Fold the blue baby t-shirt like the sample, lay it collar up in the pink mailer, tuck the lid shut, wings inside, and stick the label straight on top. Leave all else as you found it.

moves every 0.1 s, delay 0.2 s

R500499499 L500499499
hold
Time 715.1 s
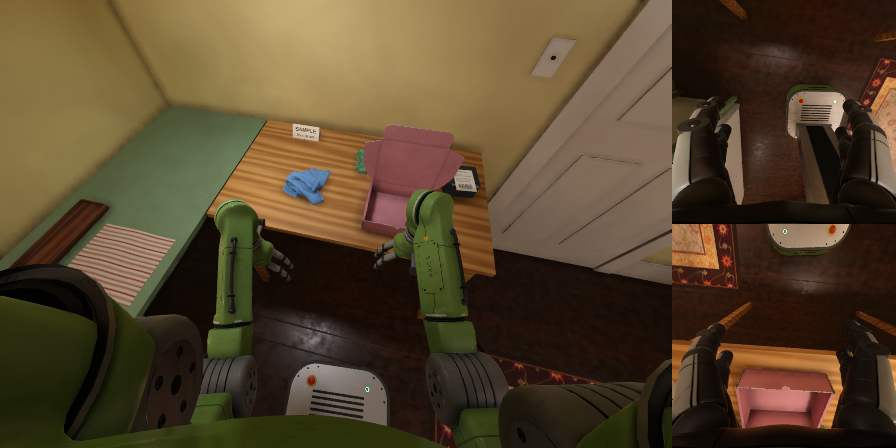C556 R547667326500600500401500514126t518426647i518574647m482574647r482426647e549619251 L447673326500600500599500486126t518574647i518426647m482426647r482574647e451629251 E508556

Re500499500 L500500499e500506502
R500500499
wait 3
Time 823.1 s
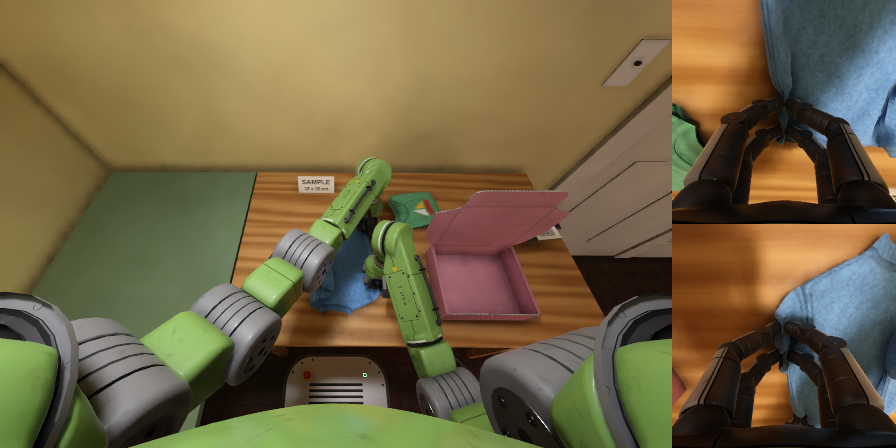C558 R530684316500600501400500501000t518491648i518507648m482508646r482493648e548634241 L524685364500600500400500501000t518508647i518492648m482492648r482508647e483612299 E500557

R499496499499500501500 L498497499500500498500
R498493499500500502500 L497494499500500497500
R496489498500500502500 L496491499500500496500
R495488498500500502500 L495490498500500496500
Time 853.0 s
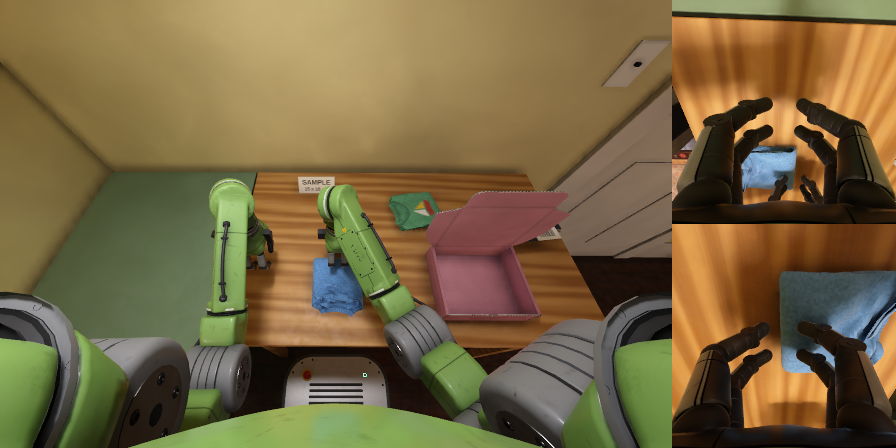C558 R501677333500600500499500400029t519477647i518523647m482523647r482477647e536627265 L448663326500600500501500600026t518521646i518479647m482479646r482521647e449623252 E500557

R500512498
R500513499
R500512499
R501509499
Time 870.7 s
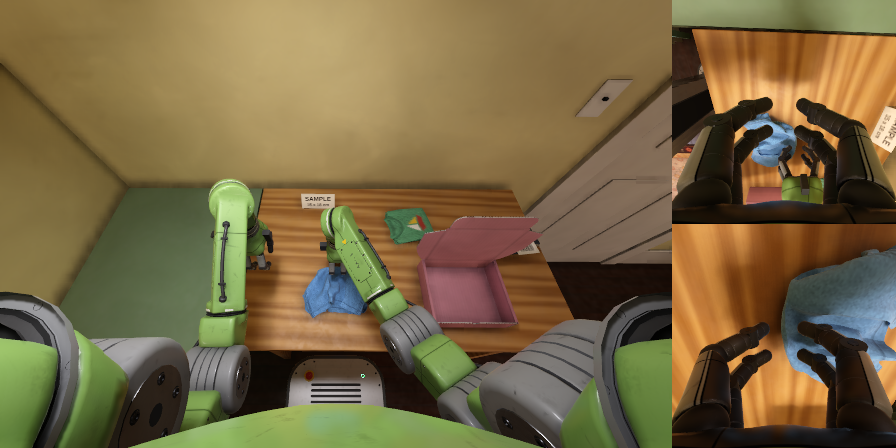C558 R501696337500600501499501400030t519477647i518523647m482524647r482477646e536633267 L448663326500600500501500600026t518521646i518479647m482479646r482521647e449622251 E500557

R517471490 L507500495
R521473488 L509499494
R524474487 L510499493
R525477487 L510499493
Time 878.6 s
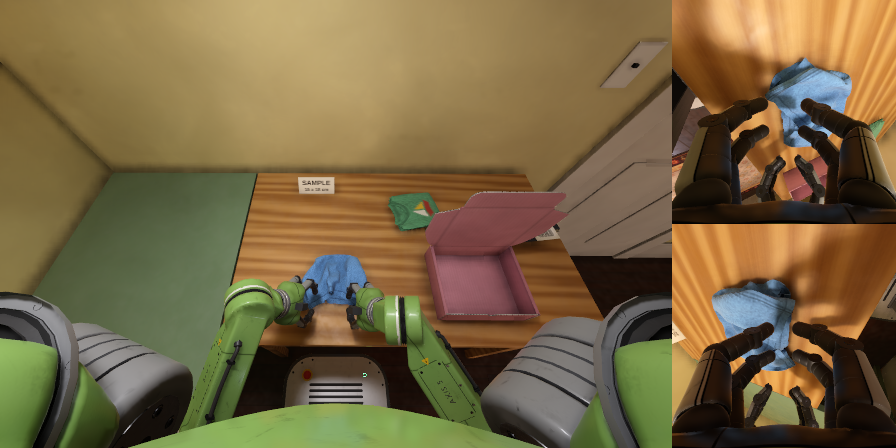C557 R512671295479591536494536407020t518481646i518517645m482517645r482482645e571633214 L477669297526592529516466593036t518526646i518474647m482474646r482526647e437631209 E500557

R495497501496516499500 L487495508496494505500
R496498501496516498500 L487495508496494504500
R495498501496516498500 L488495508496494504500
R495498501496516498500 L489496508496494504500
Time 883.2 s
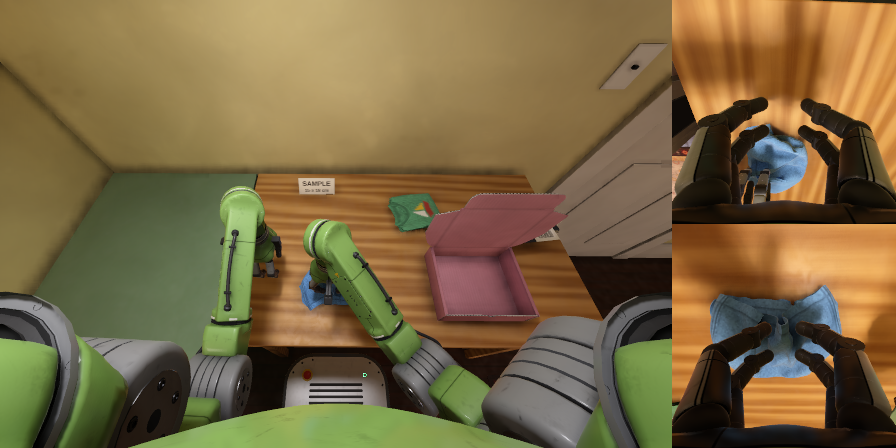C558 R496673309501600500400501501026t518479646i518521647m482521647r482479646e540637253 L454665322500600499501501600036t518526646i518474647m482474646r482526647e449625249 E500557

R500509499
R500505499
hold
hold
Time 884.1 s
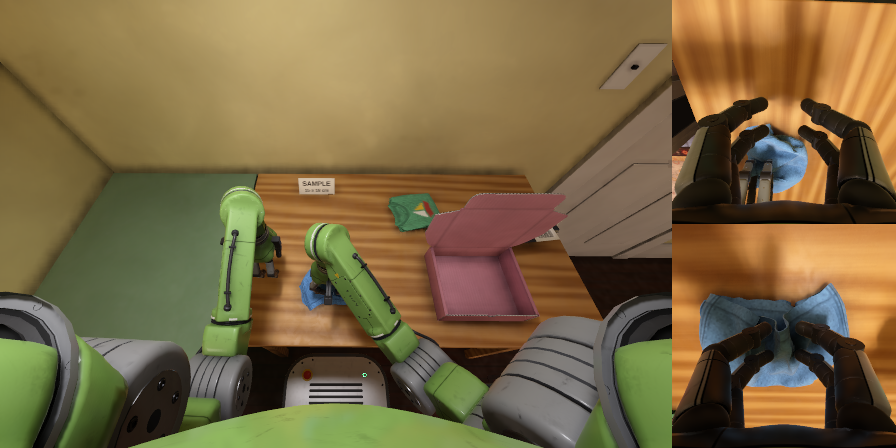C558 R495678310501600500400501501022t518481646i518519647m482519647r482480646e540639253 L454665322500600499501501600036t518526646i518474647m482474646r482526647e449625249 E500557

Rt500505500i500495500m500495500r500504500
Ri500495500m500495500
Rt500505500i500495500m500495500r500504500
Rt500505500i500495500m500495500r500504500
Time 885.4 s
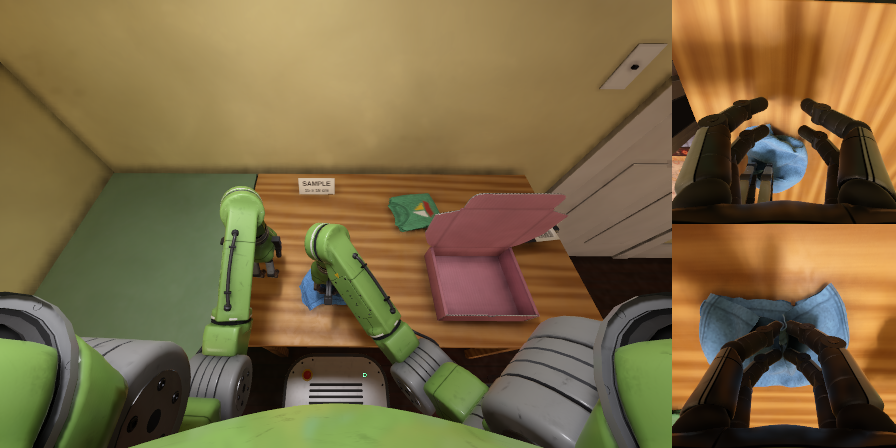C558 R495678310501600500400501501000t518492648i518509648m482507649r482490648e540639253 L454665322500600499501501600036t518526646i518474647m482474646r482526647e449625249 E500557

Rt500526486i500464478m500466477r500533479
Rt500533479i500455467m500457467r500542470
Rr500542470
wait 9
R501494499
R501488500
R501483502
R501479504
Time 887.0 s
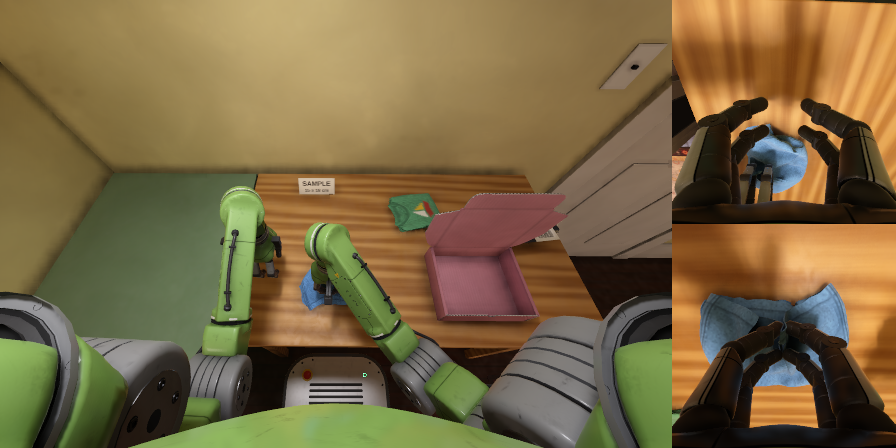C558 R496676310500600500400500501000t518493648i518508648m482505648r482490647e540638253 L454665322500600499501501600036t518526646i518474647m482474646r482526647e449625249 E500557

R502477506
R502478509
R501479512
R501479515
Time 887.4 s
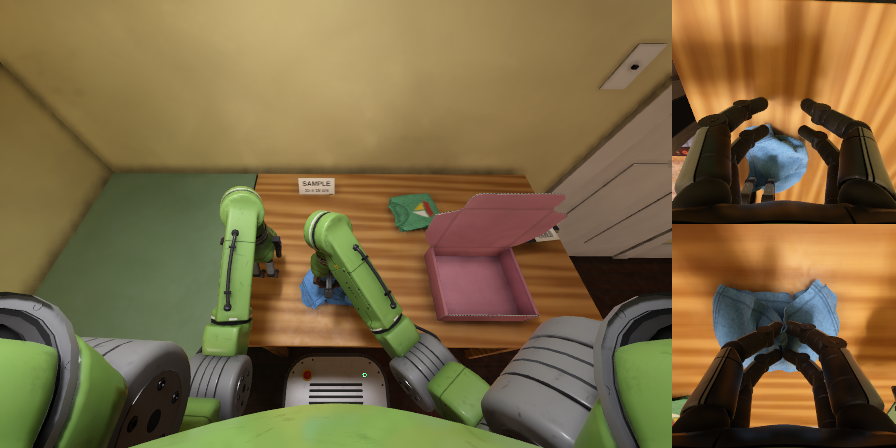C558 R496667312500600500400500501000t518493648i518508648m482505648r482490647e539631255 L454665322500600499501501600036t518526646i518474647m482474646r482526647e449625249 E500557

R502481517
R502484518
R502487519
R501490520
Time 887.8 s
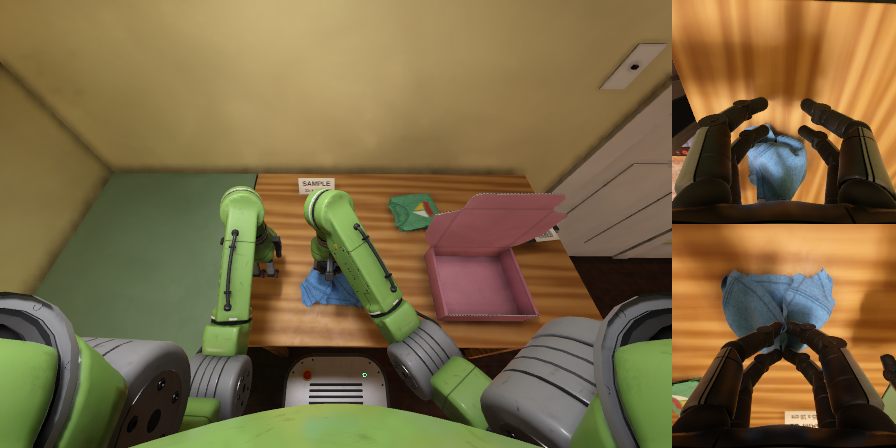C558 R497658321501600499400501501000t518493648i518508648m482505648r482490648e536623261 L454665322500600499501501600036t518526646i518474647m482474646r482526647e449625249 E500557

R501493521
R502495522
R502495523
R502496524
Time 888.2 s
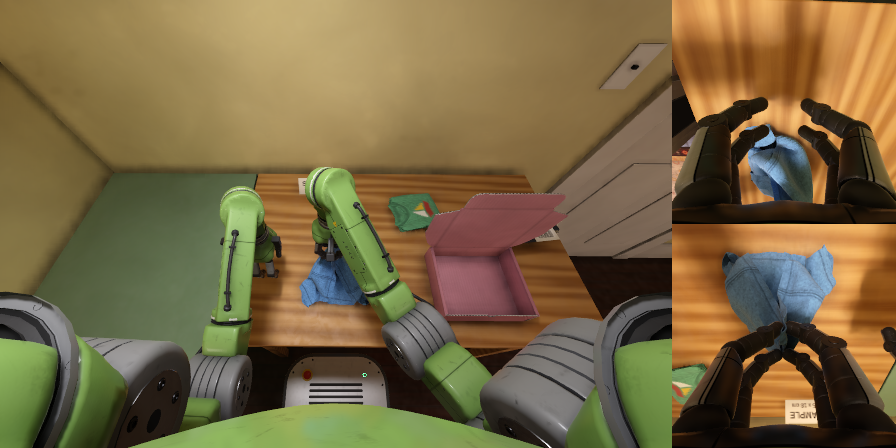C558 R497655330501600499400501501000t518493648i518508648m482505648r482490648e533620268 L454665322500600499501501600036t518526646i518474647m482474646r482526647e449625249 E500557

R502497524
R502497524
R501498522
R502501521
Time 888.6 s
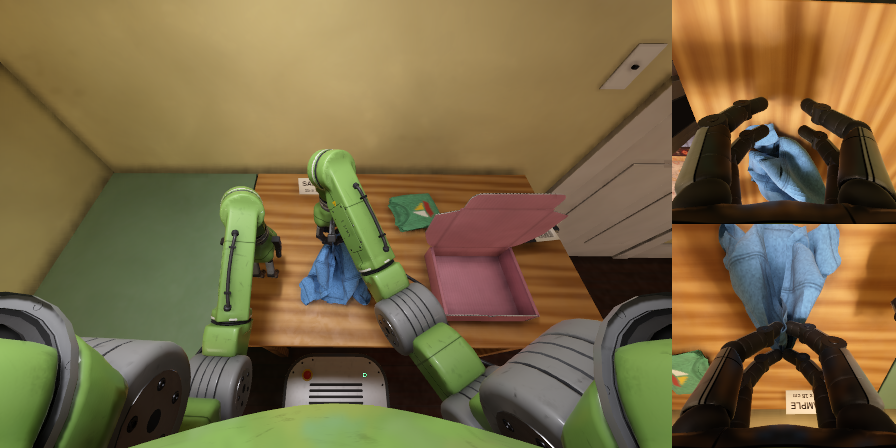C558 R498654340501600499400501501000t518493648i518508648m482505648r482490648e530618277 L454665322500600499501501600036t518526646i518474647m482474646r482526647e449625248 E500557

R502505520
R502508520
R502512519
R502515518
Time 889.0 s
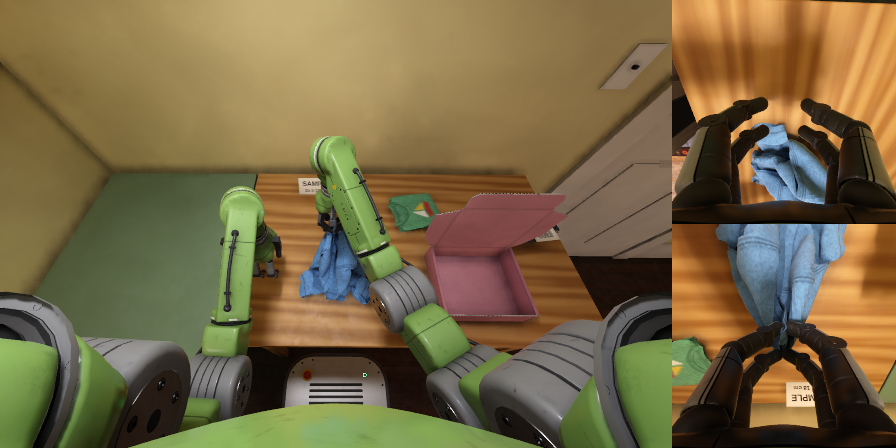C558 R499656349501600499400501501000t518493648i518508648m482505648r482490648e529618285 L454665322500600499501501600036t518526646i518474647m482474646r482526647e449625248 E500557

R501517517
R501517517
R502517517
R502517516
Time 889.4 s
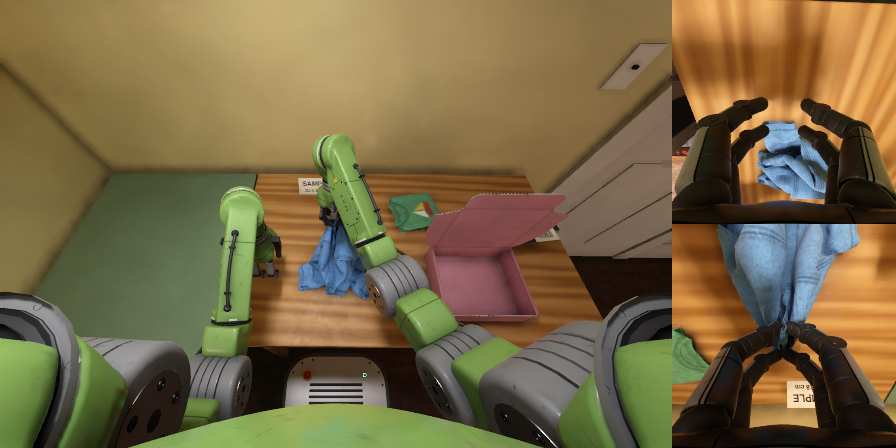C558 R499664359501600499400501501000t518493648i518508648m482505648r482490648e528620290 L454665321500600499501501600036t518526646i518474647m482474646r482526647e450625248 E500557

R502517515
R502518514
R501518513
R501519513
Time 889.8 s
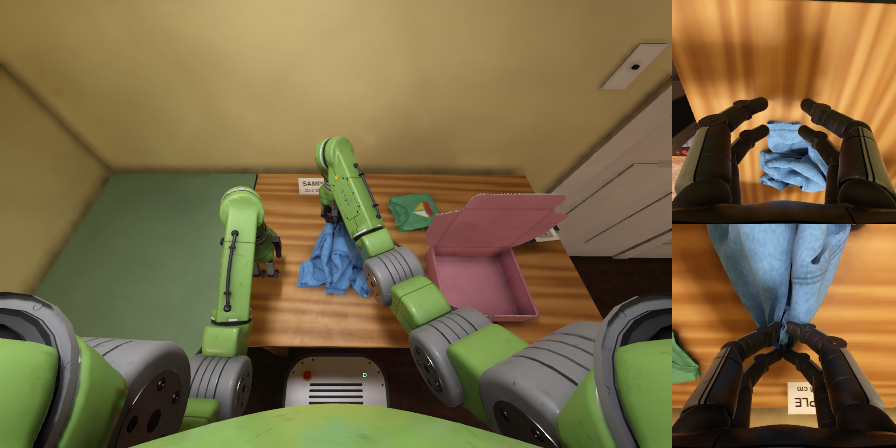C558 R500672366501600499400501501000t518493648i518508648m482505648r482490648e527620295 L454665321500600499501501600036t518526646i518474647m482474646r482526647e449625248 E500557

R501519514
R501517514
R501513511
R501509508
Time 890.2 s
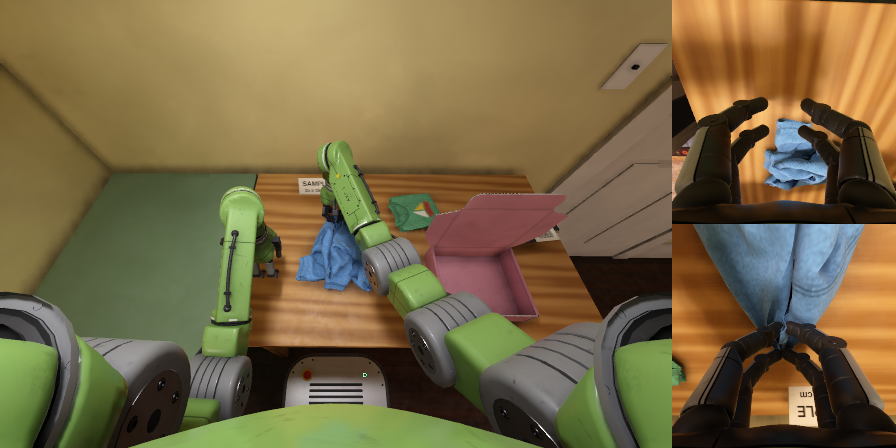C558 R500680372501600499400501501000t518493648i518508648m482505648r482490648e526618301 L454665321500600499501501600036t518526646i518474647m482474646r482526647e450625248 E500557

hold
R501500500
Rm500459468
hold
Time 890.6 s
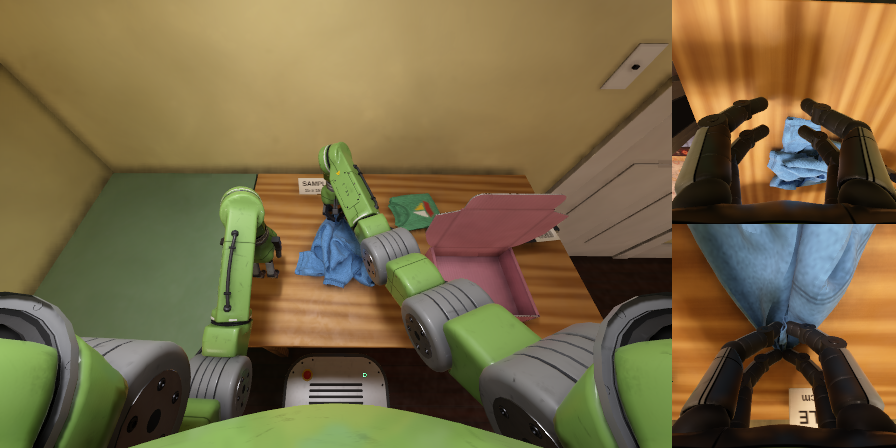C558 R500682375501600499400501501000t518493648i518508648m482505648r482490648e526616302 L454665321500600499501501600036t518526646i518474647m482474646r482526647e450625248 E500557

hold
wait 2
R500499499t500532479
Rt500523485i500466477m500470478r500532479
Rt500501495i500493493m500496493r500508493
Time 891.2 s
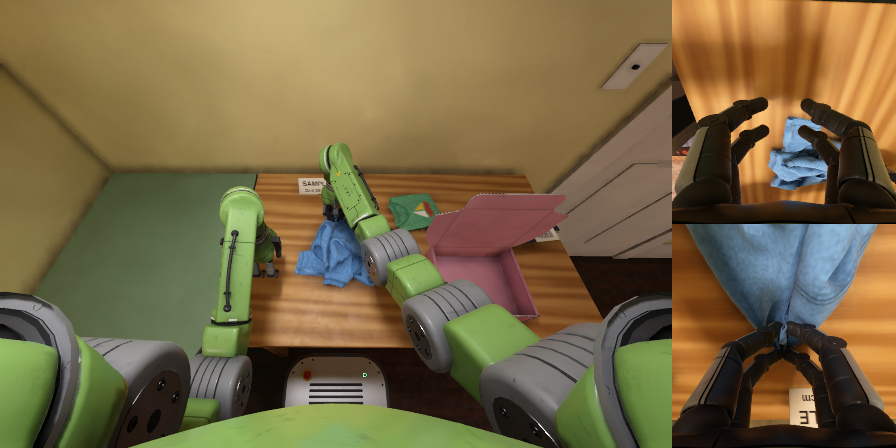C558 R500682375501600500400501501000t518493648i518508648m482505648r482490647e526617302 L454665321500600499501501600036t518526646i518474647m482474646r482526647e449625248 E500557

R501499499t500484498i500515498m500518498r500487498
Rt500481499i500520499m500521499r500482500
Rt500480501i500523501m500523501r500479502
Rt500492501i500511501m500511502r500489502
Rt500499500r500497500
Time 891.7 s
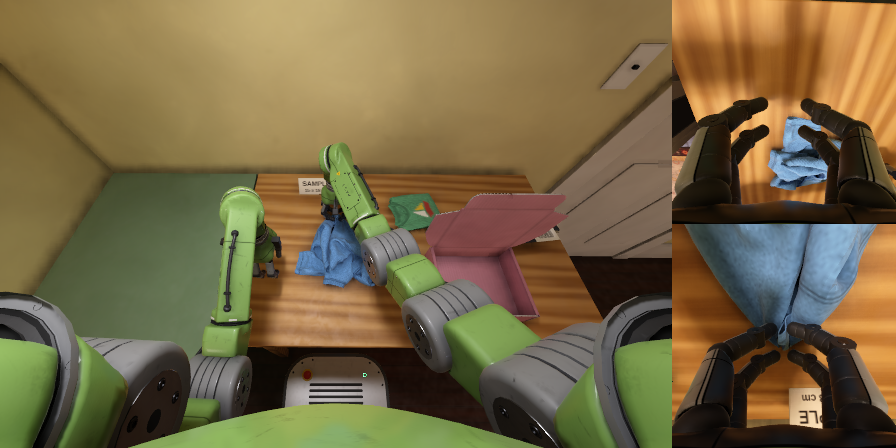C558 R500682375501600500400501501027t518477646i518520646m482520646r482480646e526616302 L454665321500600499501501600036t518526646i518474647m482474646r482526647e449625248 E500557

Rt500502500i500499500m500499500r500501500
hold
Ri500499500m500499500r500501500
hold
R500498499e500505500
R501490499e500505501
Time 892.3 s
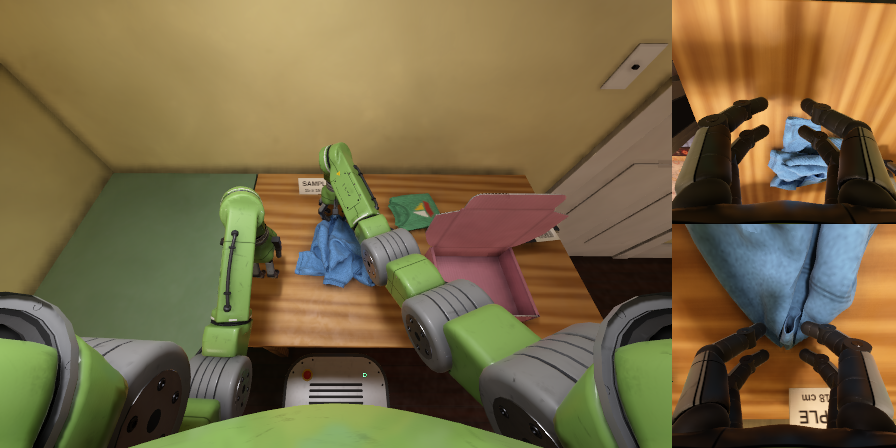C558 R500682375501600500400501501037t518474646i518527646m482526647r482473647e526616302 L454665321500600499501501600036t518526646i518474647m482474646r482526647e449625248 E500557

R501481498e500500501
R502473497e500495500
R503471495
R504476494500495500500
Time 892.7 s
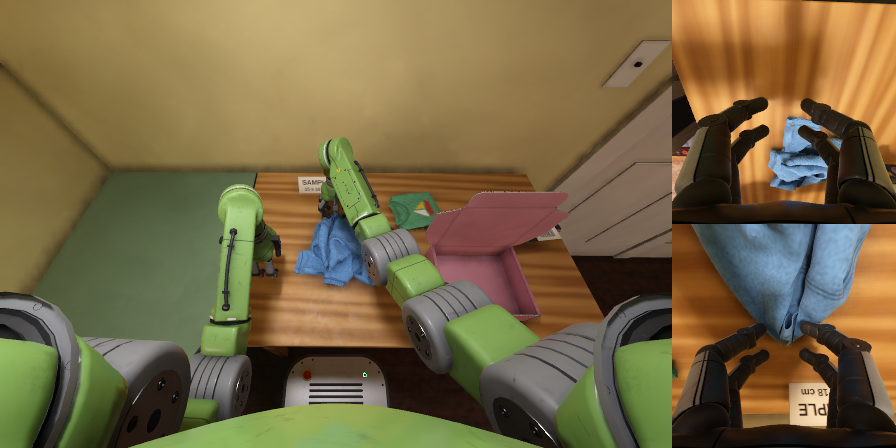C558 R500676374500600500400500501036t518474646i518526646m482526647r482474647e526617301 L454664321500600499501501600036t518526646i518474647m482474646r482526647e450624248 E500557

R506484492500489500500
R509489490499485500500 L499499500
R512490488499483500500 Le499497499
R514491485500483500500 L498500500
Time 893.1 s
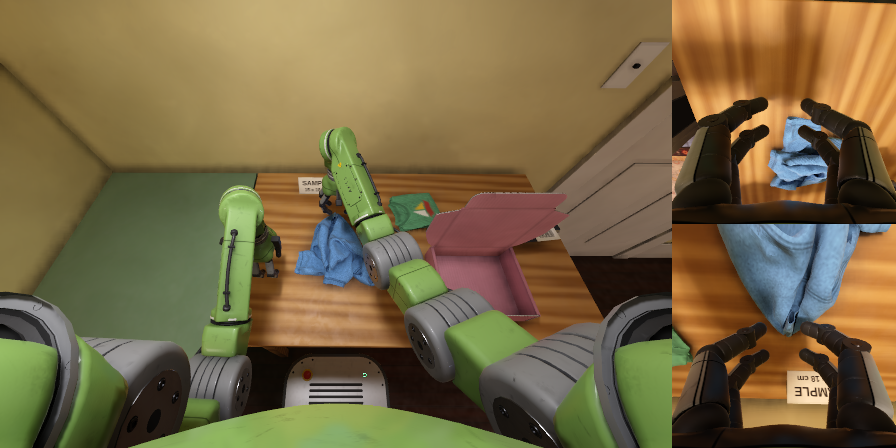C558 R502667372500600500400500490036t518474646i518526646m482526647r482474647e528617299 L454664321500600499501501600036t518526646i518474647m482474646r482526647e450624248 E500557

R516492482500483500500 L497500500
R518494480499483499500 L497499500
R519495480499483499500 L498499500
R520496480499484500500 L497499500
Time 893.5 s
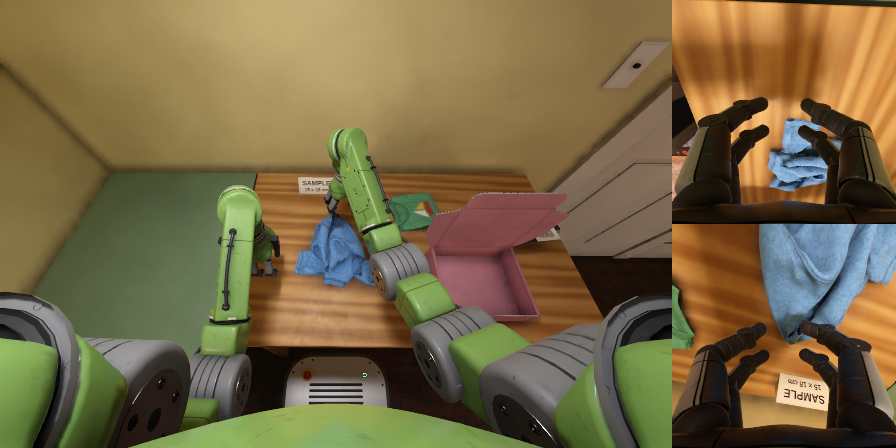C558 R508664365500600500406500465036t518474646i518526646m482526647r482474647e532620293 L452664322501600499501501600036t518526646i518474647m482474646r482526647e449624249 E500557

R520496479499484500500 L497499500
R520497478500483499500 L497499500
R520498479500483499500 L497500500
R519499479499483500500 L497500500
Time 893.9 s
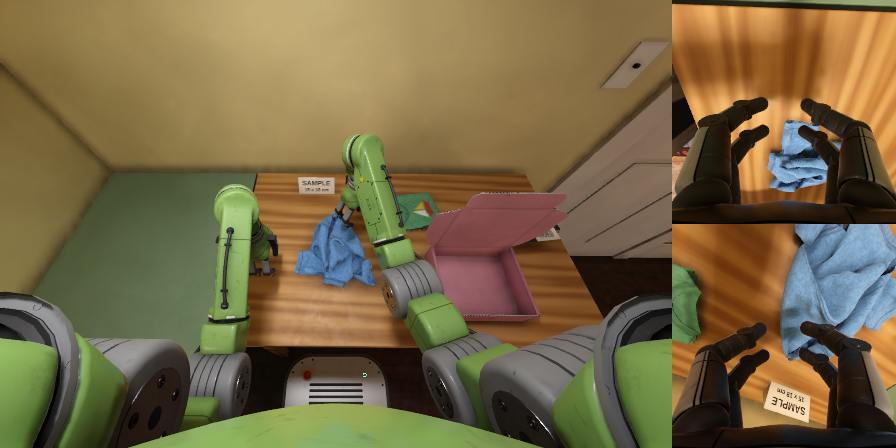C558 R518662355500600501420500440036t518474646i518526646m482526647r482474647e537622284 L451664323501600499501501600036t518526646i518474647m482474646r482526647e449624249 E500557

R518500479499483500500 L497500500
R517500479499483499500 L497499500
R518500479499484499500 L498499500
R518500479499484500500 L498499500
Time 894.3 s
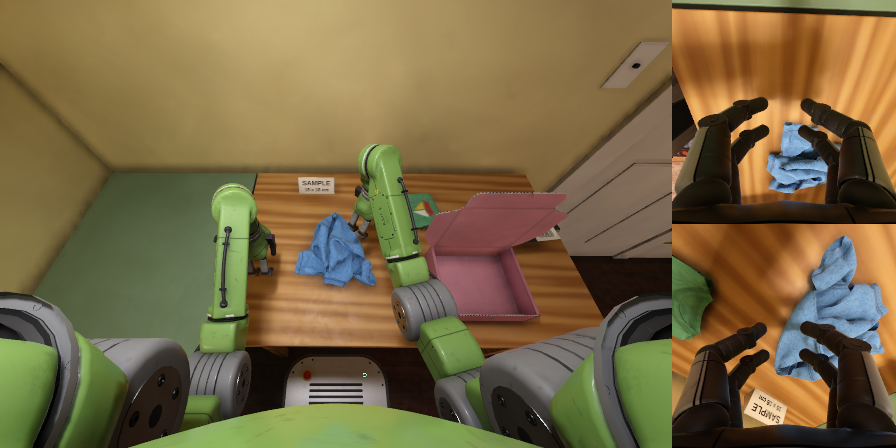C558 R525662347500600500438500422036t518474646i518526646m482526647r482474647e541623275 L449664323501600499501501600036t518526646i518474647m482474646r482526647e449624250 E500557

R518501478500483500500 L497500500
R518501478500483499500 L497499500
R519501477499483499500 L498499500
R519501476499484500500 L498499500
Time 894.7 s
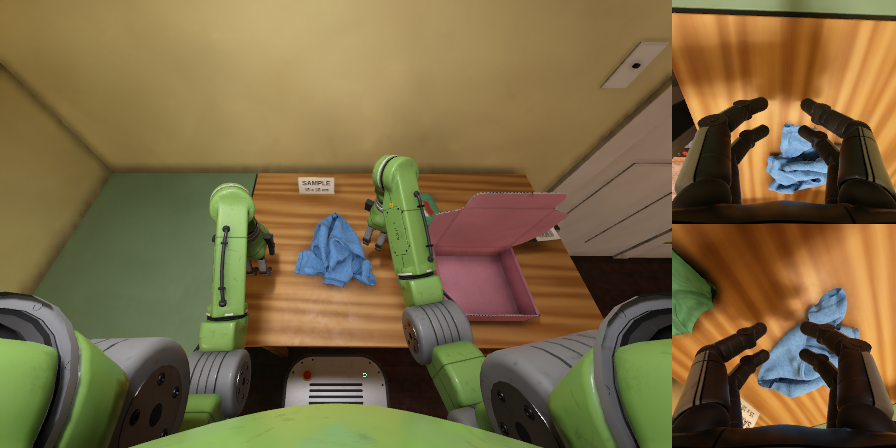C558 R532662338500600501457500410036t518474646i518526646m482526647r482474647e544623264 L448664323501600499501501600036t518526646i518474647m482474646r482526647e449624250 E500557

R519503476500484500500 L497500500
R519503476500483499500 L497500500
R518503476499484499500 L498499500
R515503480499487500500 L498499500
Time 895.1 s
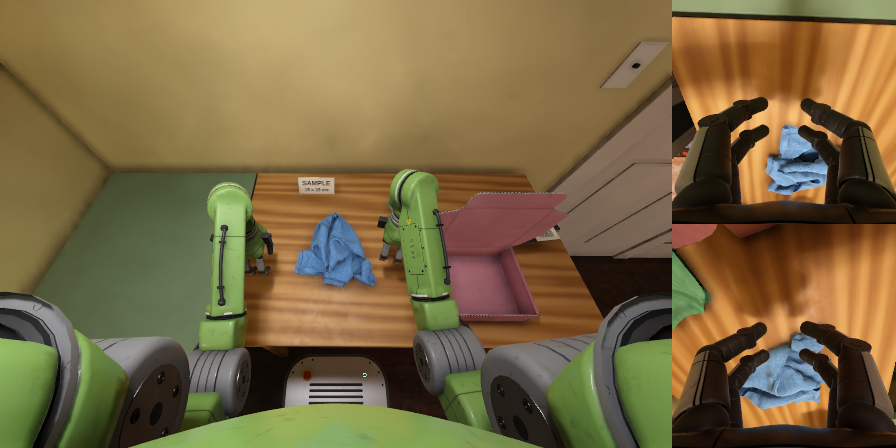C558 R541663327500600501484501401036t518474646i518526646m482526647r482474647e547623253 L447664324501600499501501600036t518526646i518474647m482474646r482526647e449624251 E500557

R511503485499491500500
R506501492500495499500 L499500499
R502500497
hold
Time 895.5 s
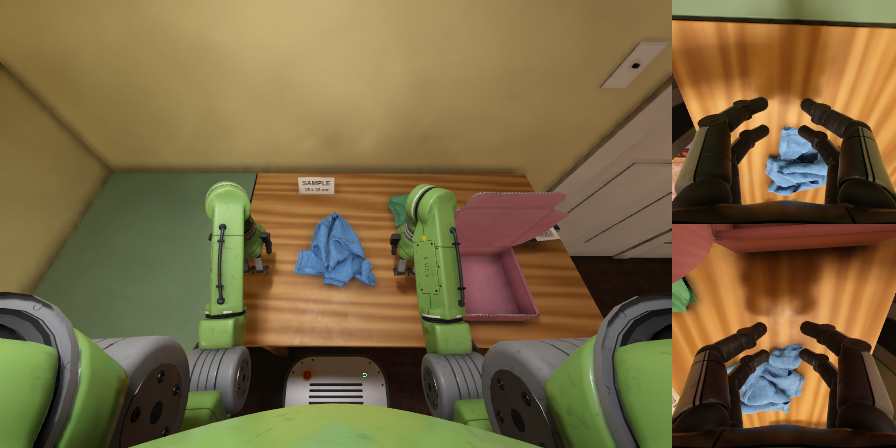C558 R546664321500600500498500400036t518474646i518526646m482526647r482474647e548622247 L446664324500600499501501600036t518526646i518474647m482474646r482526647e449624251 E500557

hold
R495500498500502500500 L505502500
R489500497500503500500 L512504500
R483501496500505500500 L519507500
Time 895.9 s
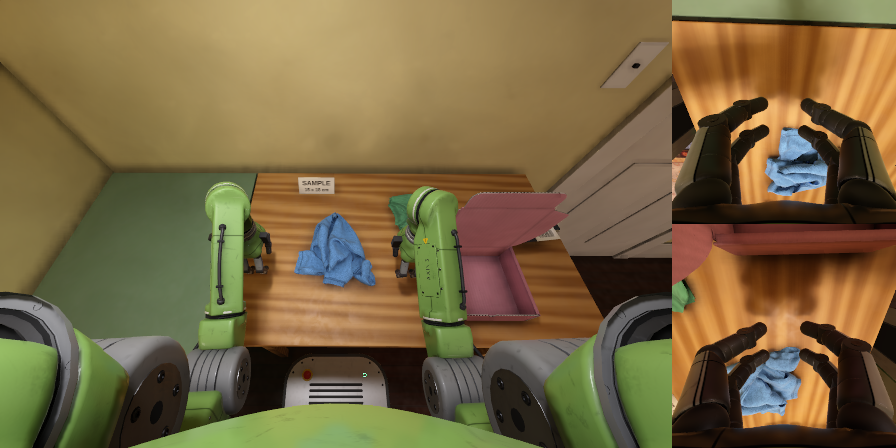C558 R545664321501600500497500400036t518474646i518526646m482526647r482474647e548622247 L448665325500600499501501600036t518526646i518474647m482474646r482526647e449624251 E500557

R478503495500506500500 L523508500
R477505495500507501500 L524509501
R477505495500507501500 L525510501
R479507495500507500500 L525510501
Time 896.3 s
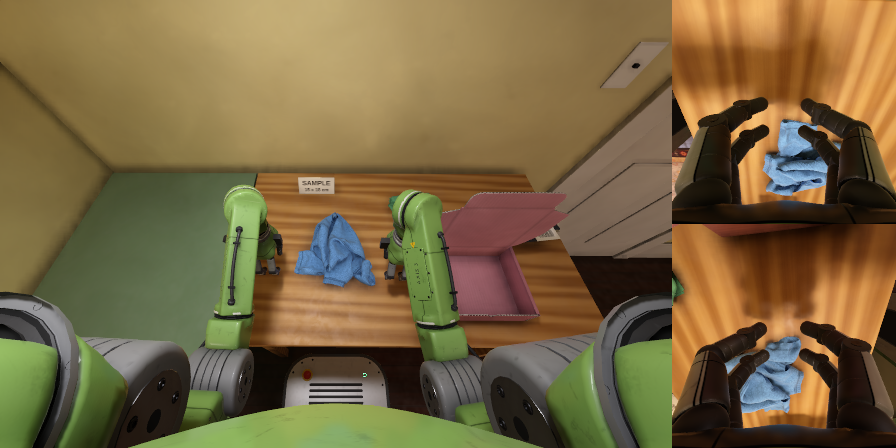C558 R537666319501600500489500401036t518474646i518526646m482526647r482474647e547624246 L456668325500600499501501600036t518526646i518474647m482474646r482526647e450626252 E500557

R480509495500507500500 L525510500
R481512496500508501500 L526510500
R482514496500508501500 L524510500
R486512497500506501500 L520507501
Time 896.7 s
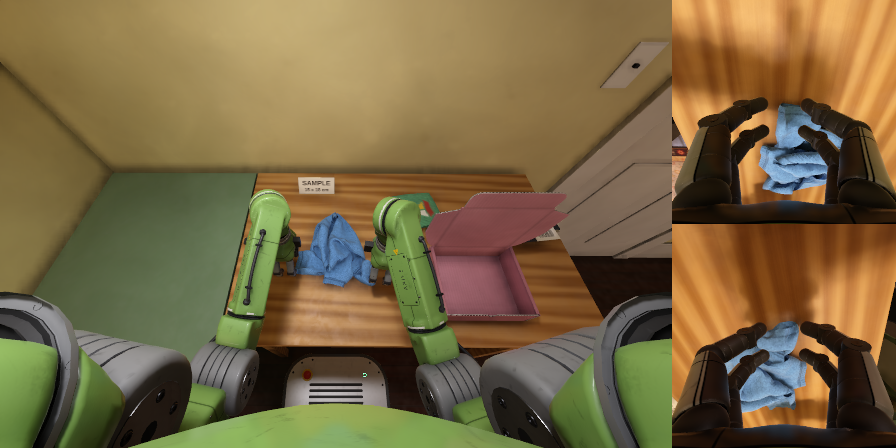C558 R528670318501600500478500402036t518474646i518526646m482526647r482474647e547628246 L467673325500600499501501600036t518526646i518474647m482474646r482526647e451627253 E500557

R491510497500504500500 L514505500
R495505498500502500500 L507502499
Re501494497 L502500499e500493498
Re502493497
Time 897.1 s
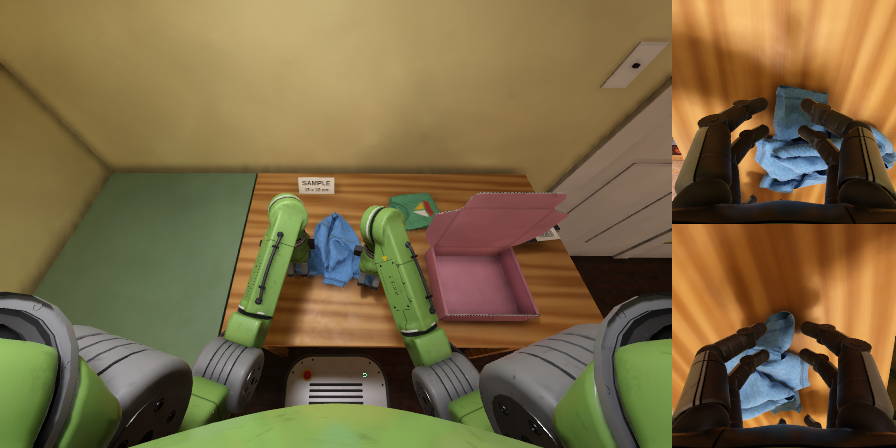C558 R523674317501600499471500404036t518474646i518526646m482526647r482474647e546631246 L474676326500600499501501600036t518526646i518474647m482474646r482526647e452628254 E500557

hold
R500500499
hold
hold
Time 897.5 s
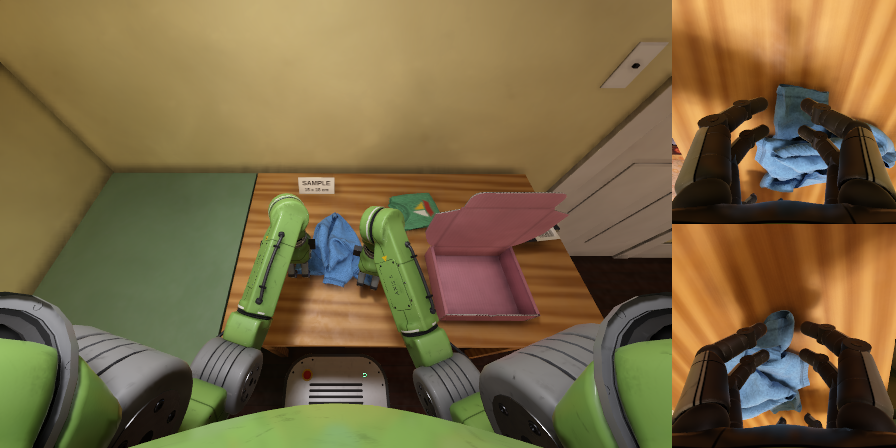C558 R523674317500600499471500404036t518474646i518526646m482526647r482474647e547629246 L474676326500600499501501600036t518526646i518474647m482474646r482526647e452626254 E500557

R501502498 L500502498
R501506498 L500504497
R501510498 L500507497
R500512498 L501510497
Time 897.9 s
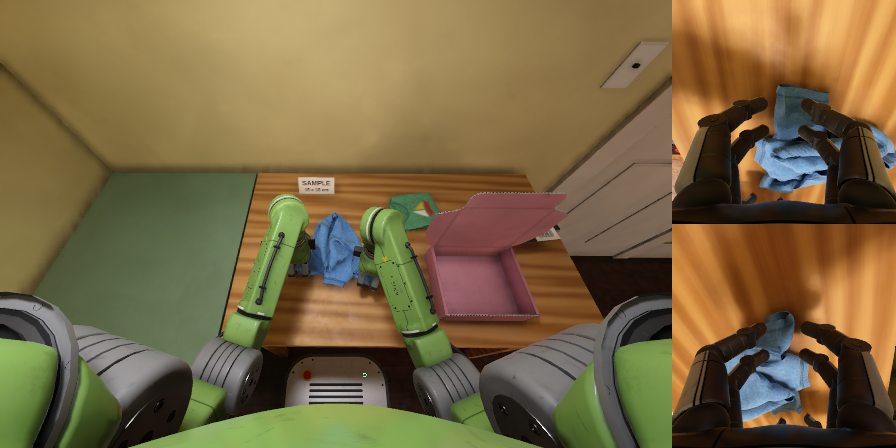C558 R524676317501600499471499404036t518474646i518526646m482526647r482474647e547630246 L474677325500600499501501600036t518526646i518474647m482474646r482526647e452627253 E500557

R500513498 L501511497
R500514498 L500512497
R500514498 L500513498
R500513498 L500512499
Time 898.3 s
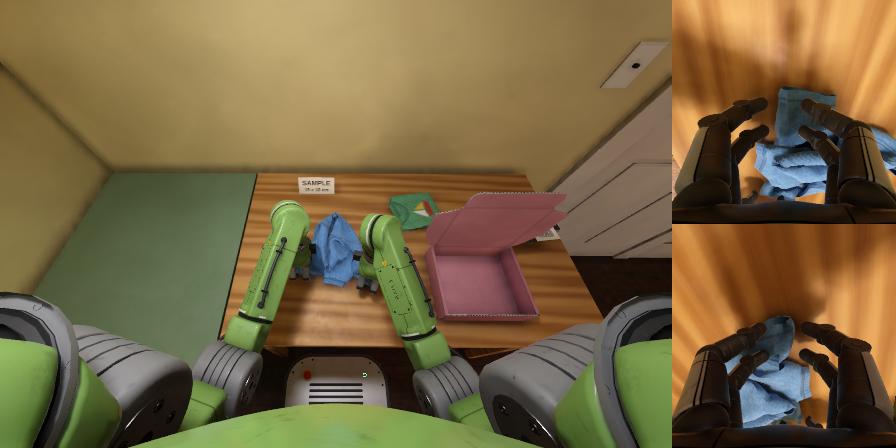C558 R524682316501600499471499404036t518474646i518526646m482526647r482474647e547632245 L474681325500600499501501600036t518526646i518474647m482474646r482526647e452629252 E500557

R501510499 L500510499
R500507499 L500507499
R500503499 L500503499
hold
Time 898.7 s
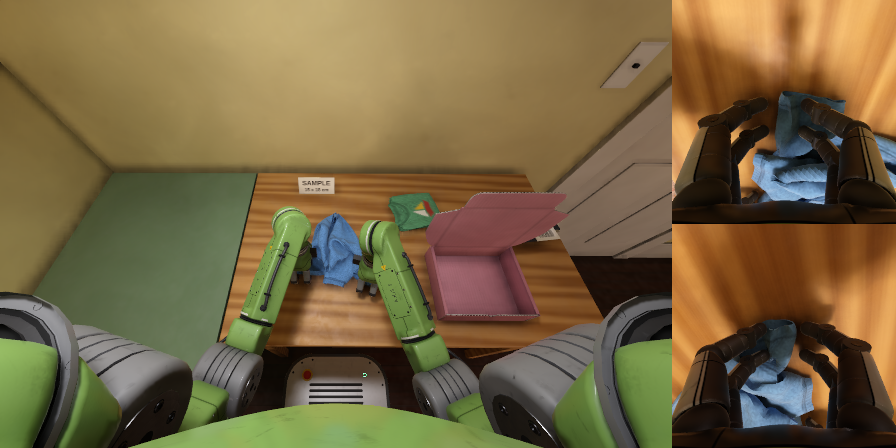C558 R524686316500600500471500404036t518474646i518526646m482526647r482475646e547634244 L474686325500600499501501600036t518526646i518474647m482474646r482526647e451630252 E500557

hold
R500501499500500500500r500499501
hold
Rt500502500i500498500m500497500r500501501 Lt500498500i500503500m500502500r500497500
Rt500505500i500495500m500494500r500504501 L500501500t500496500i500506500m500505500r500495500
R500501500 Lt500496500
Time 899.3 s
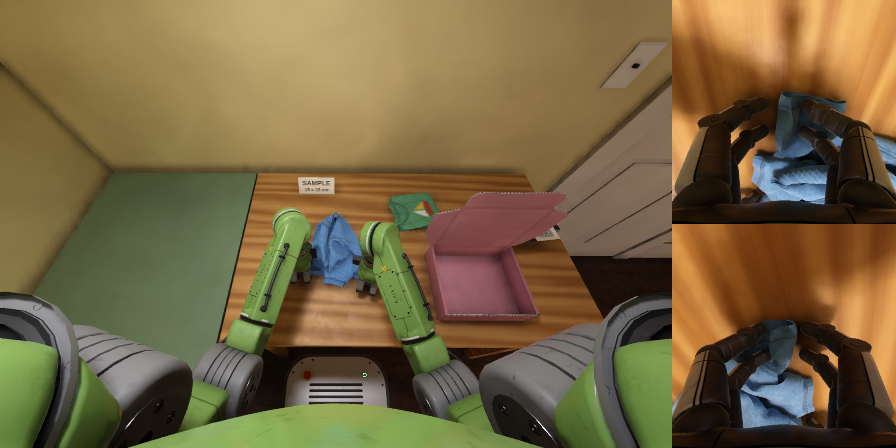C558 R524686316500600500471500404036t518474646i518526646m482526647r482475646e547634244 L474686325500600500501500600036t518526646i518474647m482474646r482526647e451630252 E500557

R501502500t500504500i500495500m500494500r500505500 L500501501t500496500i500506500m500505500r500495500
R501502500t500504500i500495500m500494500r500505500 Lt500496500i500506500m500505500r500495500
Rt500504500m500494500r500505500 L500500501t500496500i500506500m500505500r500495500
R500502500t500504500i500495500m500494500r500505500 Lt500496500i500506500m500505500r500495500
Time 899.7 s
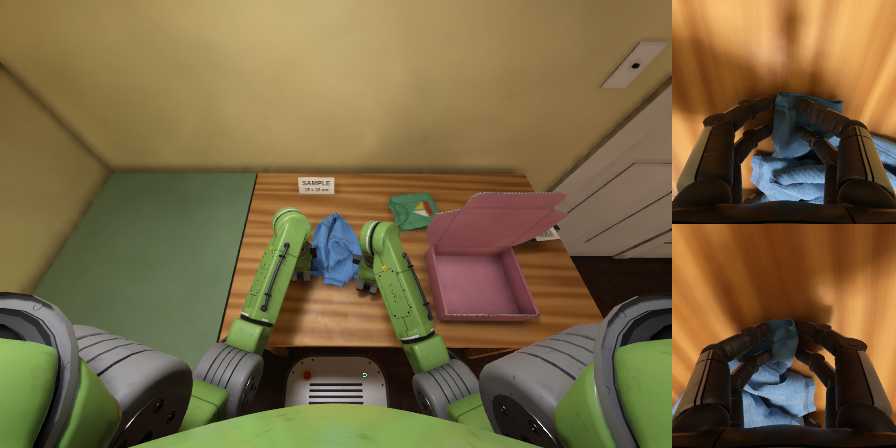C558 R524686317500600500471501404026t518479646i518521646m482520647r482478646e547634244 L474686325500600500501500600024t518521646i518481647m482479646r482521647e452630252 E500557

R501501500t500504500i500495500m500494499r500504500 L500501500t500496500i500506500m500505500r500495500
R501501500t500504500m500494499r500504500 L500501501t500496500i500506500m500505500r500495500
Rt500504500i500495500m500494499r500504500 L499500501t500496500i500506499m500505500r500495500
R500501500t500504500i500495500m500495500 L499500501t500496500i500506499m500505500r500495500
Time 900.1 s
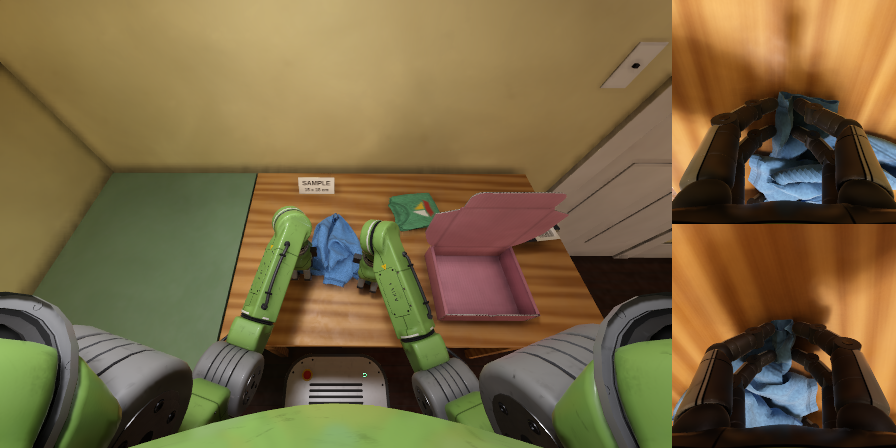C558 R524686318500600500471500404014t518485646i518515646m482512646r482483646e547634245 L474686326500600500501500600011t518515646i518488647m482486647r482515646e452630253 E500557

R501501500t500504500i500495500m500496500r500504500 L500500501t500496500i500506500m500505500r500495500
R501501500t500504500i500495500m500496500r500503501 Lt500496500m500505500r500495500
Rt500504500i500495500m500495500r500503501 Lt500496500i500505500m500505500r500495500
Rt500504500i500495500r500503501 Lt500495500i500506499m500505500r500495500
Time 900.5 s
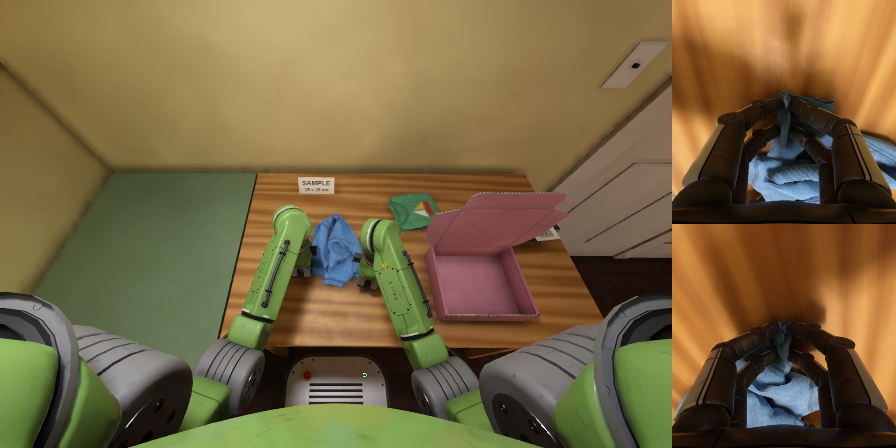C558 R524686318500600500471500404006t518489646i518511647m482508646r482487646e547634245 L474686327500600499501501600002t518511646i518493647m482490647r482510646e452630254 E500557

Rt500505500i500495500m500495500r500504500 L500501499t500495500m500506499r500494500
Rt500505500i500494500m500494500r500505500 Lt500499499i500503499m500508499r500493499
Rt500506499i500493499r500501499 Lt500497499i500505498m500505498r500496499
Rt500503499i500494498m500497499r500502499 Lt500486493i500521489m500520489r500481490
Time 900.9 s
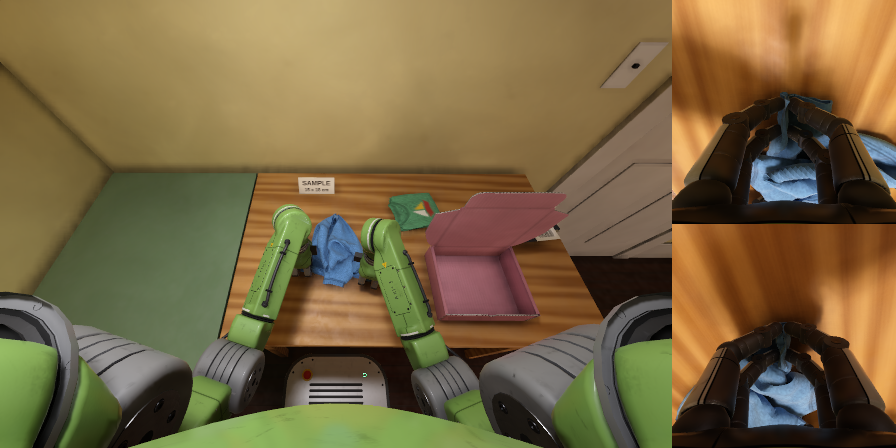C558 R524686319500600500471500404000t518492647i518508648m482505647r482488647e547634246 L474686327500600500501500600001t519510648i518493648m482492648r482508648e452630254 E500557

Rt500514493i500480490m500481490r500518492 L500502499t500475487i500534478m500534478r500467479
Rt500525486i500466478m500468478r500533482 Lt500468481i500543468m500542468r500458469
Rt500532479i500457467m500459468r500542472 Lt500469481r500459470
R500502499i500460469
Rt500528481i500462471 Lm500542469
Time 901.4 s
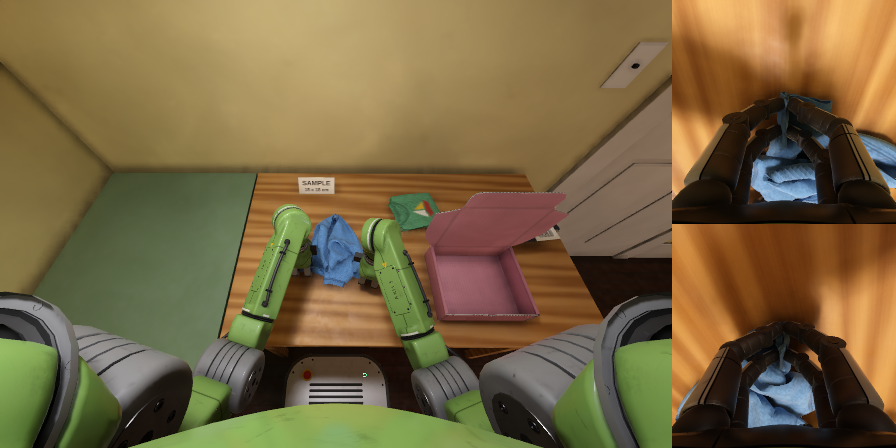C558 R524686319500600500471500404000t518494647i518504647m482504647r482488647e547634246 L474686327500600500501500600000t519510647i518494648m482492648r482508647e452630254 E500557

hold
Rt500528482
hold
hold
Rt500528481
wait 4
R500496501500498500500 L498495499
R501489503500496500500 L496488499
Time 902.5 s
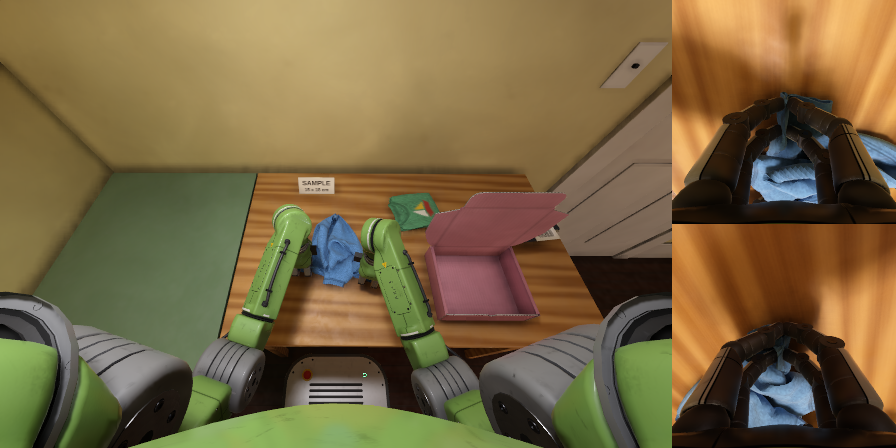C558 R524686319500600500471500404000t518495647i518504647m482504647r482488646e547634246 L474686327500600499501501600000t519510647i518494648m482492648r482508647e452630254 E500557

R501480505500494500500 L494479499
R501474507500492499500 L492473499
R502472508500492499500 L490472499501500500500
R502473509501493500500 L490473500502500500500
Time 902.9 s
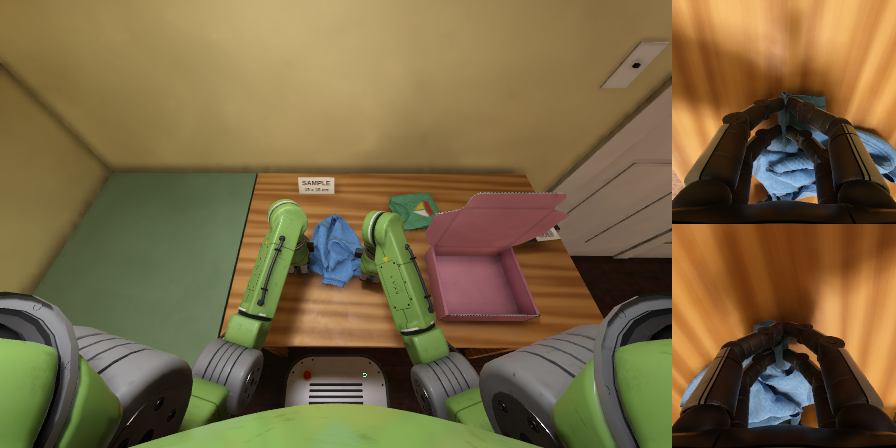C558 R525677321501600500481500402000t518495647i518504647m482504647r482488646e546631248 L471677327500600500501500600000t519510647i518494648m482492648r482508647e452627253 E500557

R503474511503495500500 L490474502503500500500
R504474513505496499500 L489474505504500500500
R504475514505496499500 L488475509504500501500
R504475514505496500500 L488475511504500501500
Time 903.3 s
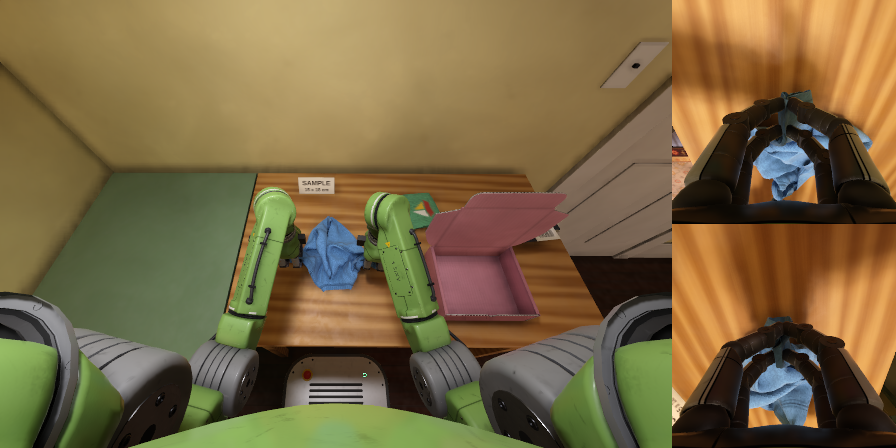C558 R526667326501600504488504401000t518495647i518504647m482504647r482488646e545626252 L467667328501600505501495600000t519510647i518494648m482492648r482508647e451624252 E500557

R504475515505496500500 L488475513505500500500
R505475515505496499500 L489476513505500500500
R505475515505496499500 L490476513505500500500
R504475515505497500500 L492475514505500500500i500542468
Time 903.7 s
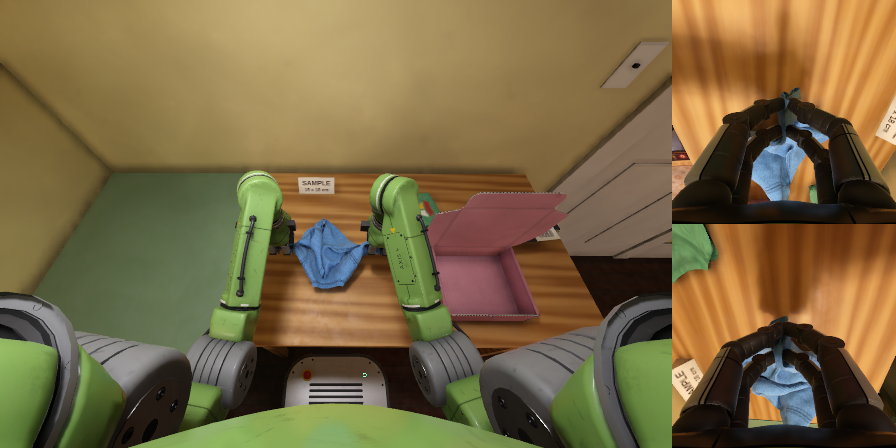C558 R528655334501599513495513401000t518495647i518504647m482504647r482488647e545622256 L461655335501599512501488599000t519510647i518494648m482492648r482508647e451621255 E500557

R504475515505498500500 L493475514505500501500
R504475514506498499500 L495475513506500501500
R503475514506499499500 L497474513507500500500
R503475514507500500500 L497475513507500500500
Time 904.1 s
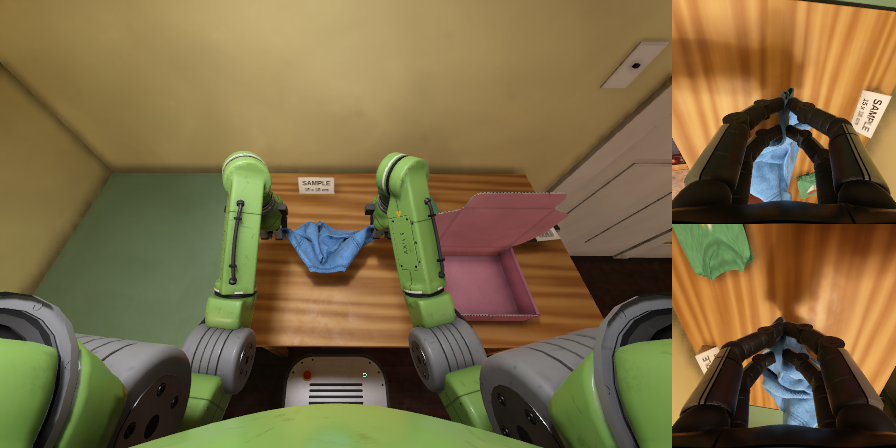C558 R530645340501598519498519402000t518495647i518504647m482504647r482488647e544618260 L459645341500598519501481598000t519510647i518494648m482493648r482508647e451617260 E500557

R503475513507500500500 L497475513506500500500
R502474514507500500500 L497475514506500500500
R502475514506500500500 L498475515507500500500
R503475514506500500500 L498475515507500500500
